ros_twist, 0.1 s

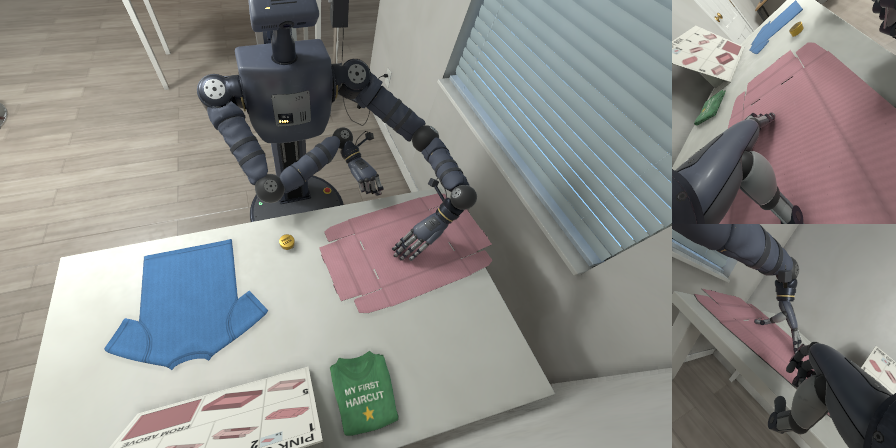R 381 224 806, 43 14 -89, 85 28 45, 24, tips 17 20 106, 16 74 108, 6 43 74, -10 40 66, -22 39 60. L 589 315 777, 0 1 -100, -28 96 1, 96, tips 14 37 106, 25 -137 104, 4 -145 107, -15 -137 106, -36 -120 89. Base. Camera 987 -128 1677, -50 18 -85, 27 96 5

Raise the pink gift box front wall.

right_twist: {linear: {x: 0.000, y: 0.000, z: 0.000}, angular: {x: 0.00, y: 0.00, z: 0.00}}
right_gripper: {position: 0.024}
right_thumb: {thumb_x: 0.000, thumb_y: 0.000, thumb_z: 0.000}
right_index: {index_x: 0.000, index_y: 0.000, index_z: 0.000}
right_middle: {middle_x: 0.000, middle_y: 0.000, middle_z: 0.000}
right_ring: {ring_x: 0.000, ring_y: 0.000, ring_z: 0.000}
right_little: {little_x: 0.000, little_y: 0.000, little_z: 0.000}
left_twist: {linear: {x: -0.055, y: 0.057, z: 0.000}, angular: {x: 0.00, y: 0.00, z: 0.00}}
left_gripper: {position: 0.096}
left_thumb: {thumb_x: 0.000, thumb_y: 0.000, thumb_z: 0.000}
left_index: {index_x: 0.000, index_y: 0.000, index_z: 0.000}
left_middle: {middle_x: 0.000, middle_y: 0.000, middle_z: 0.000}
left_ring: {ring_x: 0.000, ring_y: 0.000, ring_z: 0.000}
left_little: {little_x: 0.000, little_y: 0.000, little_z: 0.000}
cmd_vel: {linear: {x: 0.000, y: 0.000}, angular: {z: 0.00}}
